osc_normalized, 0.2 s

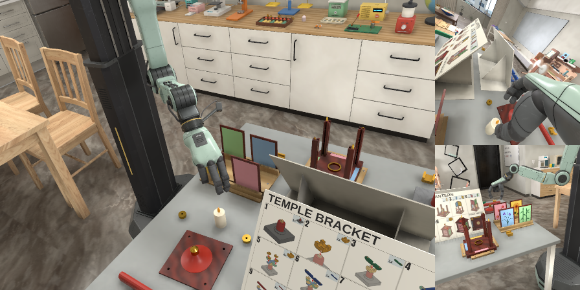R 509 -373 167, 15 -4 -99, 67 -73 13, 62, tips 19 16 149, 31 96 150, 8 96 150, -13 49 79. Base. Camera 875 -981 824, -40 69 -60, 90 42 -11

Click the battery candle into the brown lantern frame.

[-0.014, -0.112, -0.172, 0.046, 0.153, 0.042, -0.08, 0.000, 0.000, 0.000, 0.000, 0.000, 0.000, 0.000, 0.000, 0.000, 0.000, 0.000, 0.000, 0.000, 0.000, 0.000]
